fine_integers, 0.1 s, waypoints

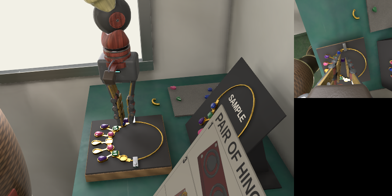R 389 285 79, 0 1 -100, 99 17 0, 14. Camera 660 -314 567, -27 79 -55, 96 29 -6
38874,28452,7924,-20207,-24030,-116,1441

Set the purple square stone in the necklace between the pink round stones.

37343,25852,7980,-19216,-24880,22,1101
